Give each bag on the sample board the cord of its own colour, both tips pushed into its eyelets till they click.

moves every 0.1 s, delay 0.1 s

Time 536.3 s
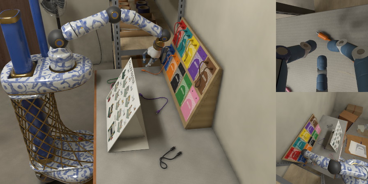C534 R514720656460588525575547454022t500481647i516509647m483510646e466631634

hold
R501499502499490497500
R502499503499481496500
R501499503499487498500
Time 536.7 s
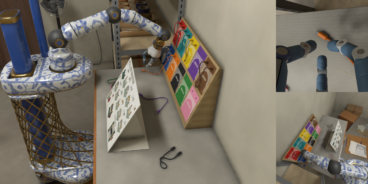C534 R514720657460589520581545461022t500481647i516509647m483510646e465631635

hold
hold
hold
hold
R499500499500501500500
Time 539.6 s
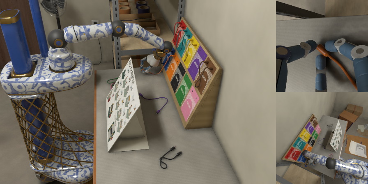C534 R509733659445579528570562464018t500481647i515506645m485506645e470650631

Rm498505503
Rt500505499i489497499m511496499
Rt500505500i486497498m513497498
Ri488497498m511498498
Rt500502500i492502499m508503499
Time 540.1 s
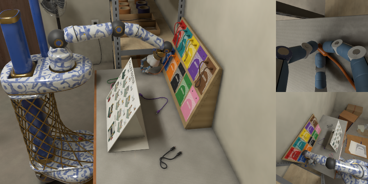C534 R509733659445579528570562464010t500485647i511503645m488502645e470650631

Rt500504499
Rt500505499i493503499m507503499
Rt500505498
hold
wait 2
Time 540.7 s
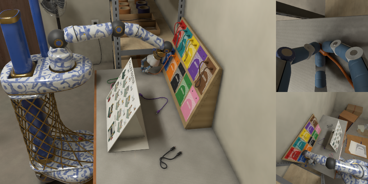C534 R509733659445579529570562464007t500488646i511503646m489503646e470650631

R499500501
R499496501
R499491500
R499487500t500496501i493500497m509499497
R500486500i492499497m510497497
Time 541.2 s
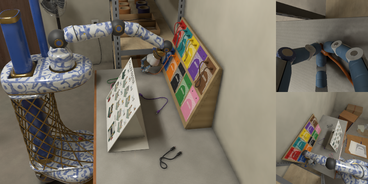C534 R509731660445579528570562464007t500490645i511505648m488505648e470648631

R500486500t500497501m511497497
R500491500i491498497m512497497
Rm512497496
R500500500500500501500i490498496
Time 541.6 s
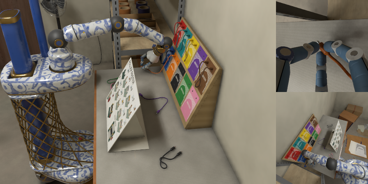C534 R509726660445579528570562464009t500486646i511505648m489505649e469643632

hold
hold
R501494492497509500500
R502488485495518501500
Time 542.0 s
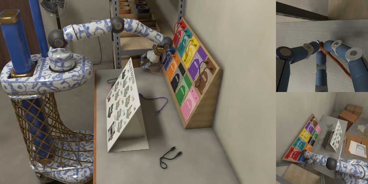C534 R509726660445578528569562464009t500486646i512505648m490504649e470644631

R503484479494524501500
R504482477492528502500e492466493
R504480476493529504500e492470491
R503480475494529505500e492472489
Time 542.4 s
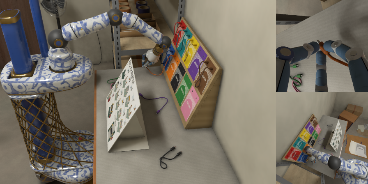C534 R510720652455581538550558436009t500486646i512505648m490504649e467630628

R504480474495530505500e491474489
R504481475496530506500
R503481476497530507500
R503481476498530508500
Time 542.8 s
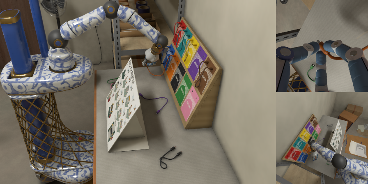C534 R513711641469581550511555417009t500486646i512505648m490504649e464619623

R503481475499529509500
R504481475500529509500
R504481476502529510500
R503481476503529510500
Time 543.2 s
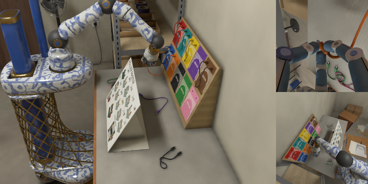C534 R515702630484579560465552422009t500486646i512505648m490504649e460611617

R503481475504528511500
R504481476505528512500
R506483478506528512500
R508486482507527512500e498496492
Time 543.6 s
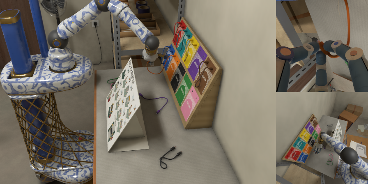C534 R517694620500574568427546450009t500486646i512505648m490504649e456605611

R513489487509526512500
R518493492510526513500
R523497497511526514500
R527499501512526514500
